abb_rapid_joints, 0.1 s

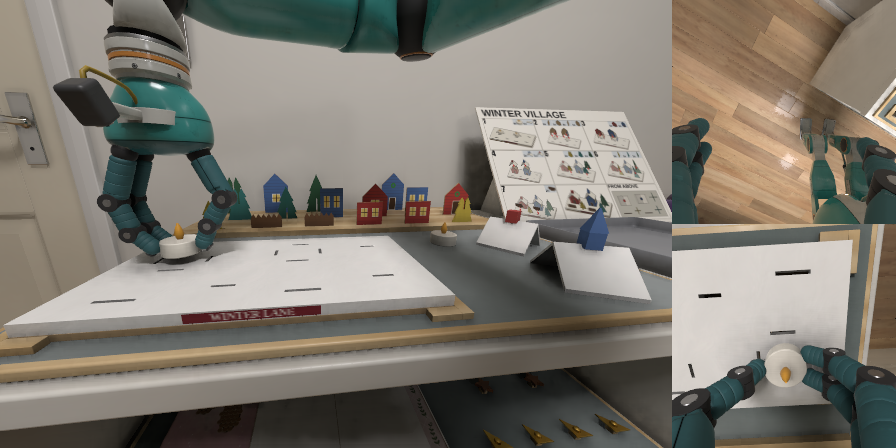R joints 122 52 -82 108 99 -83 21, 460 -47 51, 0 1 -100, 47 88 1, 29, tips 0 -23 145, 12 23 146, -12 23 147. L joints 129 96 -72 115 -64 104 -38, 423 303 211, 0 0 -100, 0 -100 0, 126, tips 0 75 145, 12 -74 147, -12 -74 147. Torso joints 356. Base. Head -34 14. Camera 168 -53 127, 80 -55 -25, -57 -82 0
T_ROB_R: MoveAbsJ [122.3,51.6,-81.9,108.4,98.6,-83.5,21.2], vmax, fine, tool0;
T_ROB_R: g_MoveTo 28.9;
T_ROB_R: Set_thumb [0.0,-23.4,145.1];
T_ROB_R: Set_index [11.5,22.5,146.3];
T_ROB_R: Set_middle [-11.5,22.6,146.5];
T_ROB_L: MoveAbsJ [129.3,95.7,-72.3,114.7,-64.4,103.7,-38.4], vmax, fine, tool0;
T_ROB_L: g_MoveTo 126.1;
T_ROB_L: Set_thumb [0.0,75.1,145.4];
T_ROB_L: Set_index [11.5,-74.1,146.5];
T_ROB_L: Set_middle [-11.5,-74.1,146.5];
Set_torso [355.7];
Set_base [0.0,0.0,0.0];
Set_head [-34.4,14.2];

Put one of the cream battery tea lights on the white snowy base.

T_ROB_R: MoveAbsJ [122.0,51.5,-82.1,108.4,98.3,-83.3,21.3], vmax, fine, tool0;
T_ROB_R: g_MoveTo 13.9;
T_ROB_R: Set_thumb [0.0,-10.5,140.7];
T_ROB_R: Set_index [11.5,12.8,143.5];
T_ROB_R: Set_middle [-11.5,12.0,143.7];
Set_base [-0.1,-0.1,0.0];
